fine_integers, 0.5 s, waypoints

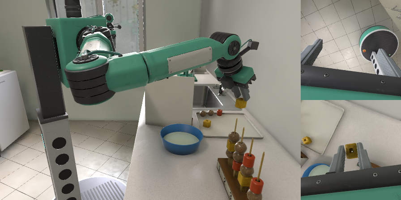R 389 -697 1169, 57 -3 -82, -4 -100 0, 24. L 442 514 1217, 0 0 -100, 0 -100 0, 110. Base. Camera -229 -1082 1409, 51 78 -36, 84 -55 -1
38925,-69679,116885,29823,-650,9328,2418,44226,51356,121733,31411,5,-35,11000,0,0,0

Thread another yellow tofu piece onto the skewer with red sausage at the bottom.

31149,-73443,118231,28469,-5310,8880,2370,44168,51377,121740,31409,6,-13,11000,9,4,0
